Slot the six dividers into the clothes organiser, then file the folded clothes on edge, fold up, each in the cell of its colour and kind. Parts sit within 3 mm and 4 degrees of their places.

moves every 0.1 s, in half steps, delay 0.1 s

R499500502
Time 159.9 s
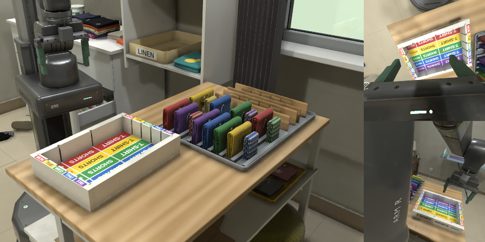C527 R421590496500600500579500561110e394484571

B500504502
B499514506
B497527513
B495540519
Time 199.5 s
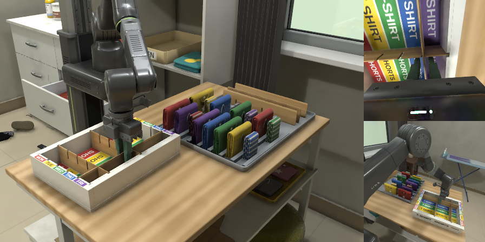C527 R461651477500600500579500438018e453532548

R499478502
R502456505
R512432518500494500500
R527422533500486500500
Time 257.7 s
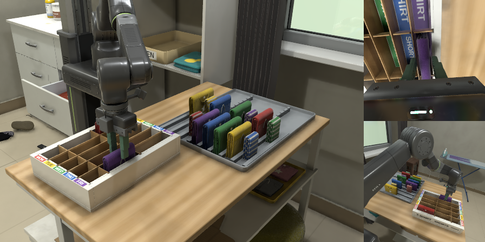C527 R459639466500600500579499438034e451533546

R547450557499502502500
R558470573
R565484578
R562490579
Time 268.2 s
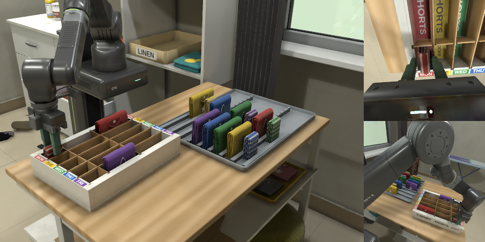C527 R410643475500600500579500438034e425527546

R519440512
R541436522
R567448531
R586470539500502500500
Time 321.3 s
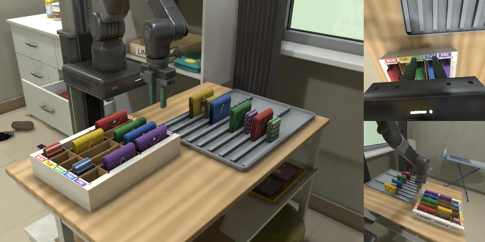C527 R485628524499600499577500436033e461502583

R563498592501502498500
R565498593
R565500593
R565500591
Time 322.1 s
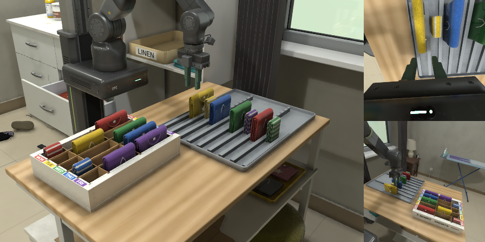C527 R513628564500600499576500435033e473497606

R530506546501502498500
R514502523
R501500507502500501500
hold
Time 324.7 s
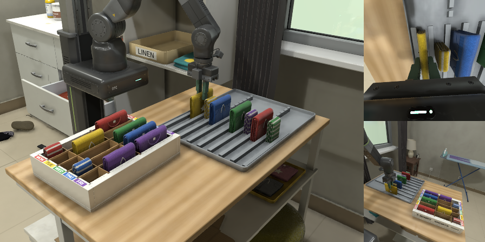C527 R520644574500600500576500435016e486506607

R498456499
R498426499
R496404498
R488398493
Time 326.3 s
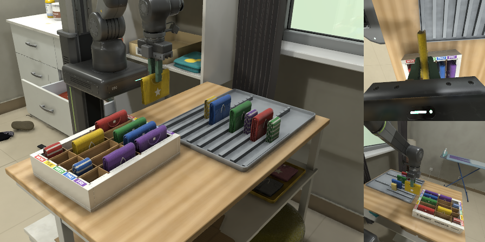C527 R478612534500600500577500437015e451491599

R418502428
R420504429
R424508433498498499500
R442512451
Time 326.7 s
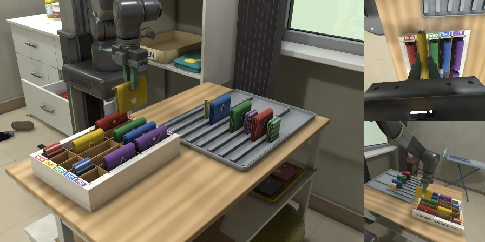C527 R460613518500600500578500437015e446494589

R463514469
R484508487499500502500
R494502498
hold
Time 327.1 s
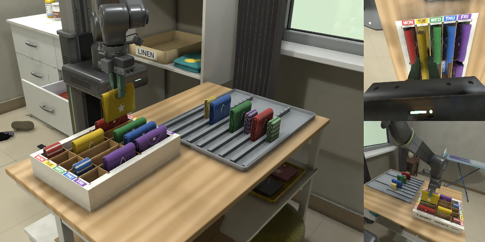C527 R453616511500600500578500438015e444497582

hold
R500516504
R501538503
R501564503
R501580503
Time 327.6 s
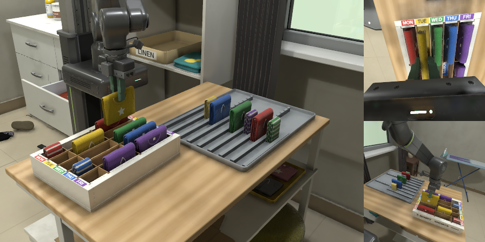C527 R453620512500600500578500438015e445499580

R501584503
R499576502
R499554502
R499534502498500499518
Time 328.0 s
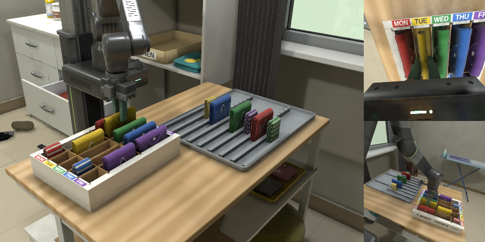C527 R453638512500600500578500438015e449507570

R500514504
R501502503500500500500
hold
R499498502
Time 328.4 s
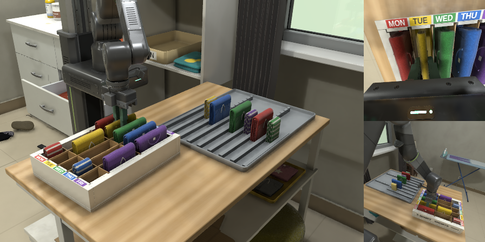C527 R454642512500600500578500438024e450509567

hold
hold
hold
R501480503
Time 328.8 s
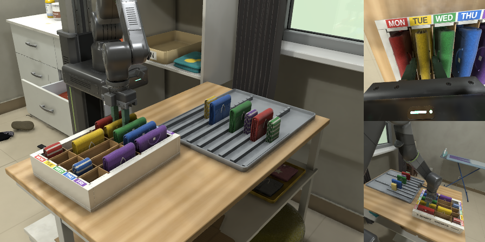C527 R453642512500600500578500438033e450509567

R504460506
R521442518
R544438534
R566454550
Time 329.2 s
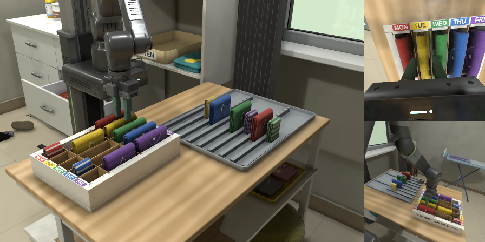C527 R457633514500600500578500438033e449505572

R579474560500502500500
R584486564
R585492565500502500500
R585496565
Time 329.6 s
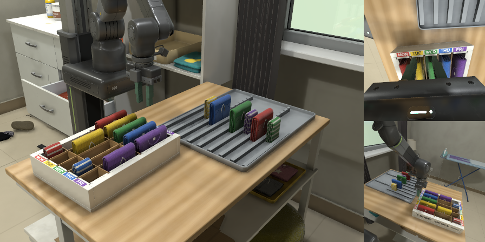C527 R474628527500600500578500437033e455499584

R587498566501502498500
R585498565501502498500
R585498565
R585498565500502500500
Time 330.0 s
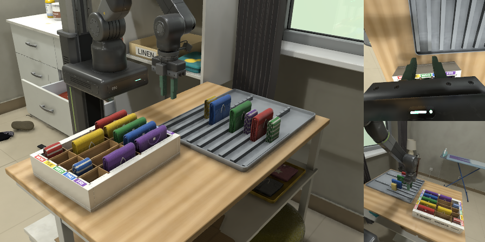C527 R493628541500600500577500436033e463498592

R585500565
R584500562501502498500
R584500562
R584500562
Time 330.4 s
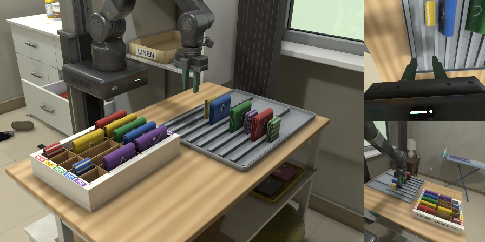C527 R512628555499600500576500435033e472499600

R579502560
R561504546
R539504532501502498500
R518502514
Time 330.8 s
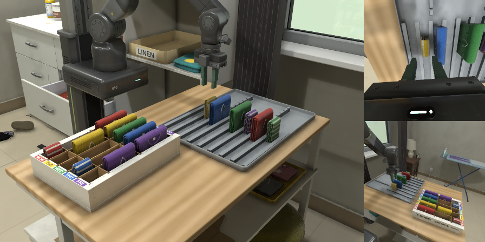C527 R527629566500600500576500435033e480501607

hold
hold
R497498501
hold
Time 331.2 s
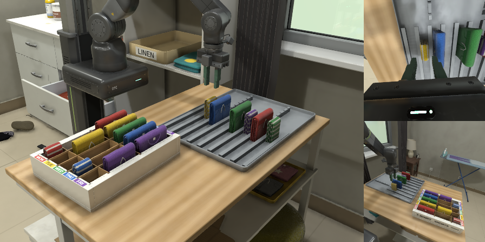C527 R529629567500600500575500434033e481502608

hold
R496500498
hold
hold
hold
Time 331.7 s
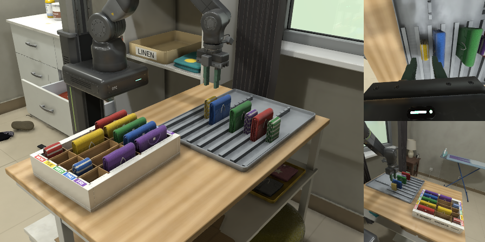C527 R528629567500600500575500434033e481502608

R498516499
R501538498
R500558500
R499564502
R497552501
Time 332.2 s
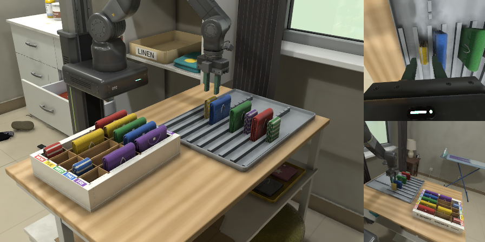C527 R529637567500600500575500434033e485506605

R498534499
R498516499
hold
hold
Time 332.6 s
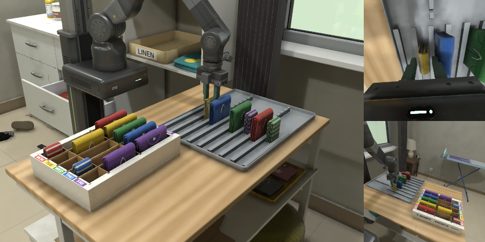C527 R529645567500600500575500434033e490511603

R497498501500500500482
hold
hold
hold
hold
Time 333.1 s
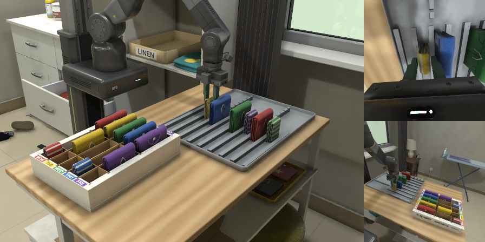C527 R528645567500600500575500434025e490510603

hold
hold
hold
R499480502500500500497
R499456502
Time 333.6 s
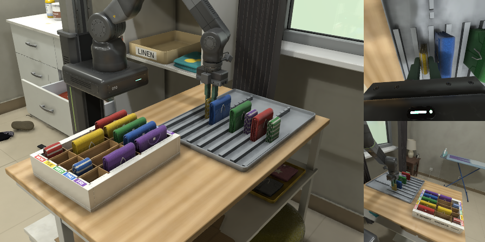C527 R529645567500600500575500434017e490510603

R498428499
R496406498
R488398493
R476406481
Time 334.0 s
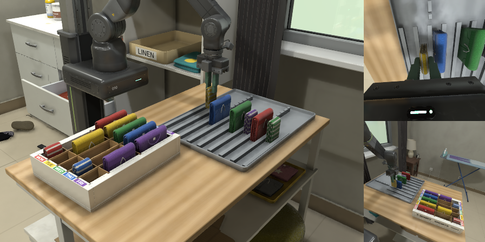C527 R529631567500600500575500434017e482503607

R454430461
R434456441500498500500
R423476432
R419486430
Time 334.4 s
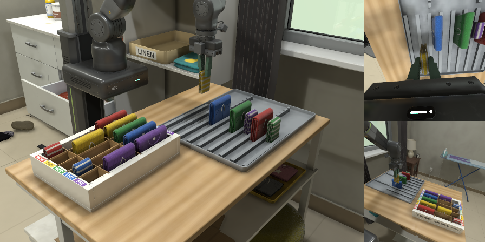C527 R519616558500600500576500435017e469496607

R417492430
R416496431
R418500432499498502500
R419500430
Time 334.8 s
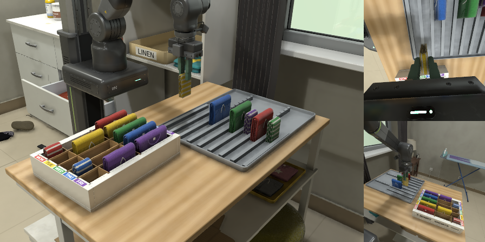C527 R502614543501600500576500435017e462494600

R419498430
R419498430
R419498430
R418498432500498500500
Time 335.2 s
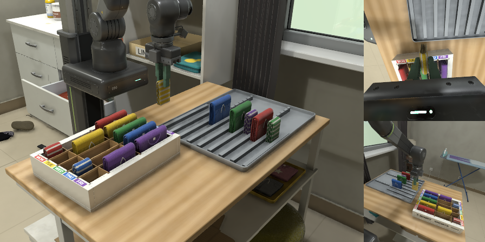C527 R484614527500600500577500436017e456496592

R418498432
R419500430497498501500
R419500430
R420498433
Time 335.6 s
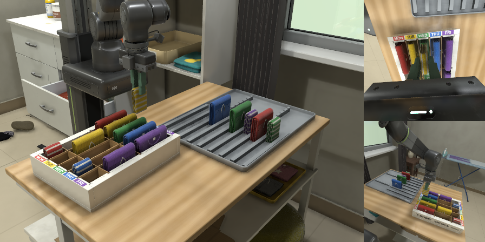C527 R467614511500600500577500437017e449498582

R420496433
R418498432
R419500430500498500500
R421498431
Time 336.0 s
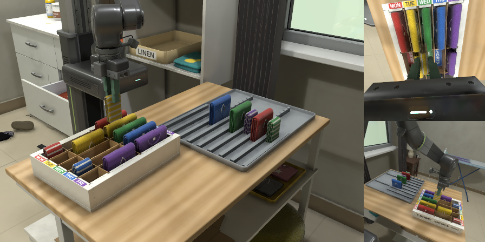C527 R449614495500600500578500437017e443503572

R420498433
R420500433
R422504434
R426508438
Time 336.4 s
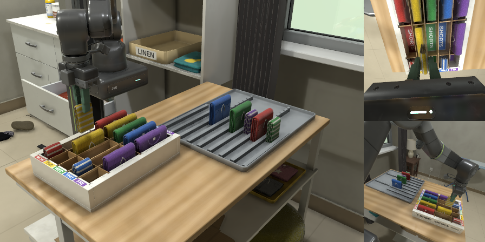C527 R432614480500600501578500438017e435511561

R444512454
R464514472
R485508489497498501500
R496500498
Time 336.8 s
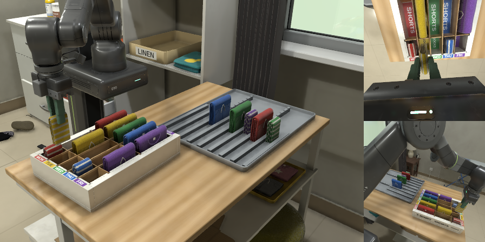C527 R419617469500600501578500438017e429520552

hold
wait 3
R500498504
hold
hold
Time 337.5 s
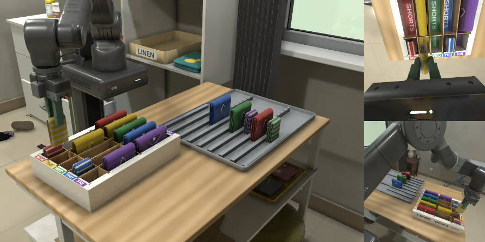C527 R419617468500600500579500438017e429520552

R501498503
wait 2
R501516503
R501538503
R501562503
R499578502
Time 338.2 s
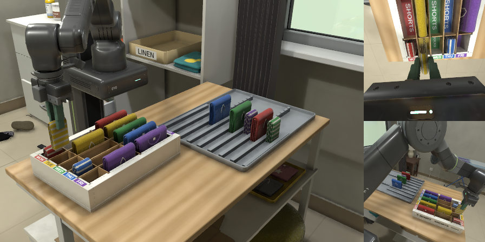C527 R419622468500600500579500438017e430521551

R499582502
R499576502
R501554503500500500500
R500534504500500500517
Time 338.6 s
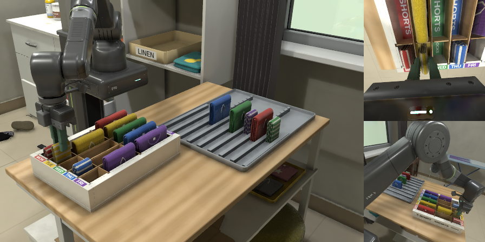C527 R419639468500600500579500438017e430529545

R501514503
hold
R499498502
hold
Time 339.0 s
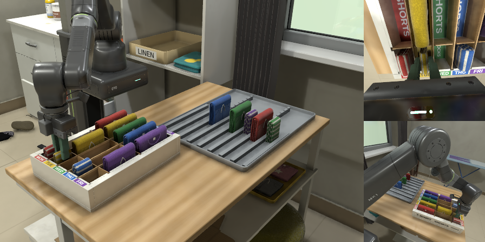C527 R419644468500600500579500438018e430532543

hold
hold
hold
R501480503
R503460503
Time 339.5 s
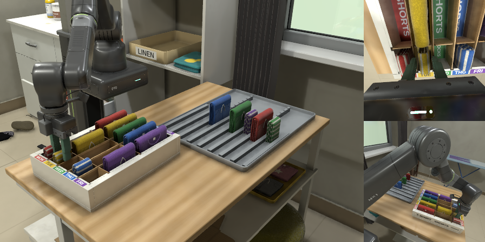C527 R419643468500600500579500438034e430532543

R517440516
R537432531
R560446548
R574468560
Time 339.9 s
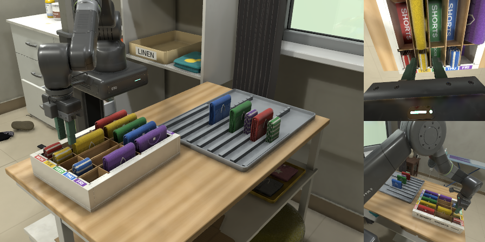C527 R425631472500600500579500438034e432524549

R583484566500502500500
R585490567
R583494566
R583498566
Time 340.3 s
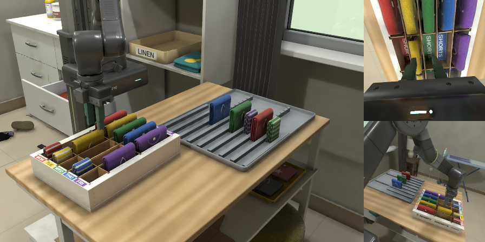C527 R443628486500600500578500437034e440514559

R585500567
R585498567500502500500
R583498566
R583498566
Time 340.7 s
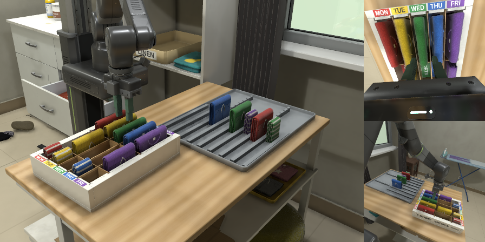C527 R461628501499600499577500437034e449508568

R583498566
R584498569501502498500
R585498567
R583498566
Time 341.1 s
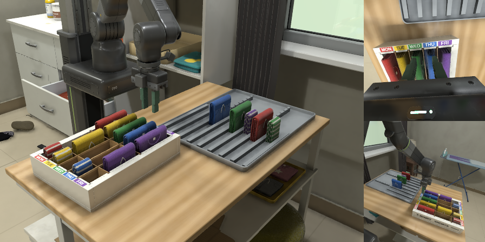C527 R479628515500600499577500436034e458505577

R583498566
R583498566
R583498566500502500500
R583498566
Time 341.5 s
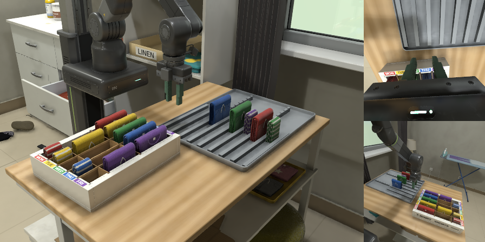C527 R497628529500600500577500436034e466503586

R584498564
R584500564
R583500566501502498500
R583500566
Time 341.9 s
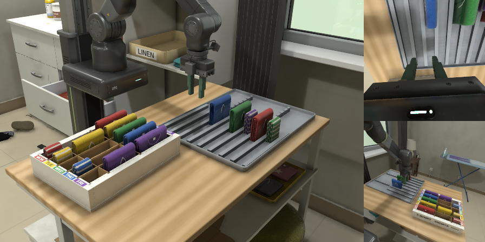C527 R516628544499600499576500435034e475503594

R581500565
R576502561
R558504547
R538504529
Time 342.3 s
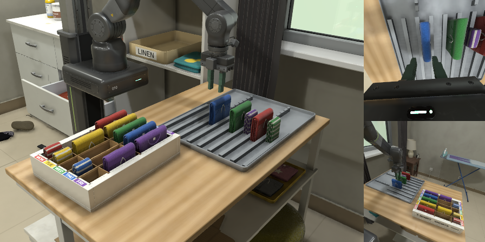C527 R533629557500600499576500435034e483505602

R518502514
hold
R497498501
hold
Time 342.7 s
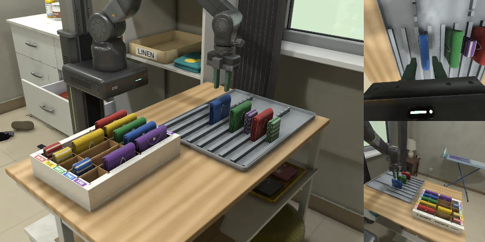C527 R537629560500600500576500435034e486507604

hold
hold
R496500498
hold
R496498498
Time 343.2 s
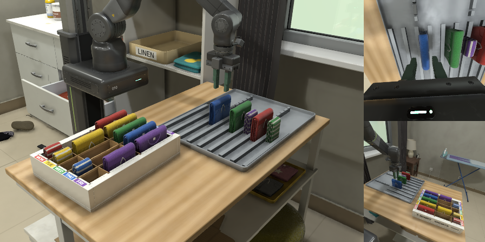C527 R537629560500600500576500435034e486507604

hold
hold
hold
R500516500
R500536500
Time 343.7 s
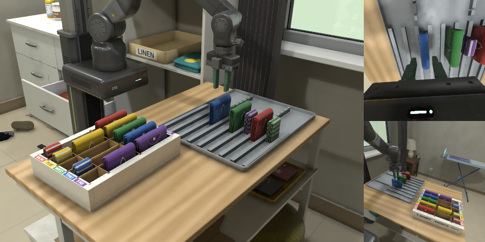C527 R537629560500600500576500435034e485507604

R500554500
R500560500
R500548500
R497530501
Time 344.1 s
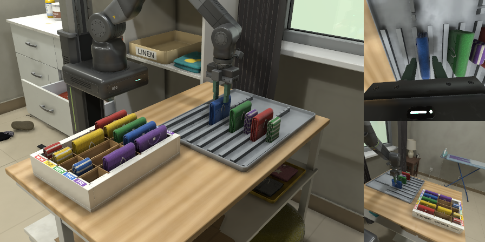C527 R537641559500600500576500435034e491512601

R497514501
hold
hold
R497498501500500500478
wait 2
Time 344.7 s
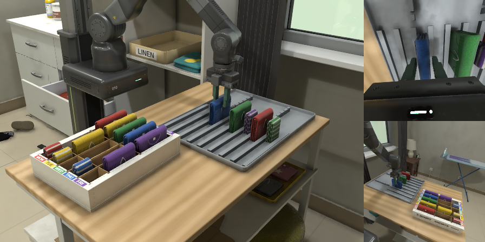C527 R537644560500600500576500435034e493514600

hold
hold
hold
hold
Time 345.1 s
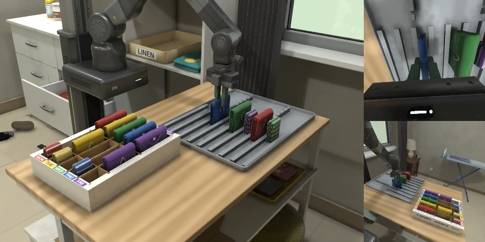C527 R537644560500600500576500435016e493514600

hold
R498480499500500500495
R498458499
R497428501
R497408501
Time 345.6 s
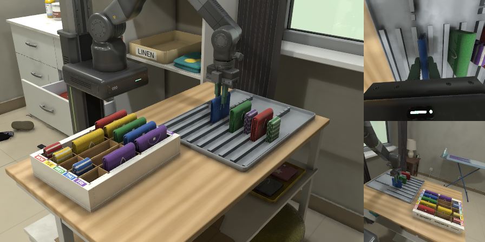C527 R537640559500600500576500435016e491512601

R490398493
R480404481
R457428458
R436456440
